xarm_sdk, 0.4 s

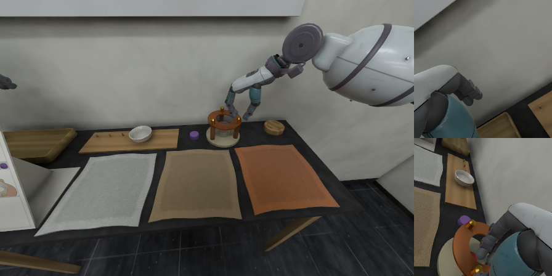R 694 -170 135, 0 0 -100, 49 87 0, 22, tips 22 37 153, 30 79 154, 6 79 155. L 659 557 259, 0 0 -100, -100 0 0, 119, tips 21 13 152, 30 -130 154, 6 -130 154. Base. Head -5 42. Camera 261 -7 414, 74 -6 -67, -9 -100 0
right.set_servo_cartesian([694.0, -170.0, 135.3, 180.0, 0.2, 150.7])
right.set_gripper_position(157)
right.move_thumb(21.7, 36.7, 153.2)
right.move_index(30.0, 78.9, 154.3)
right.move_middle(5.9, 79.2, 154.6)
left.set_servo_cartesian([658.6, 557.4, 259.2, 180.0, 0.0, -90.0])
left.set_gripper_position(850)
left.move_thumb(21.4, 13.5, 151.9)
left.move_index(29.9, -129.6, 153.6)
left.move_middle(5.8, -130.1, 154.5)
base.move(0.0, 0.0, 0.0)
head.move(-5.0, 42.0)

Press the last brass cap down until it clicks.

right.set_servo_cartesian([694.0, -169.9, 125.1, 180.0, 0.2, 150.6])
right.set_gripper_position(156)
right.move_thumb(21.8, 36.7, 153.1)
right.move_middle(5.9, 79.3, 154.5)
left.set_servo_cartesian([658.7, 557.4, 259.1, 180.0, 0.0, -90.0])
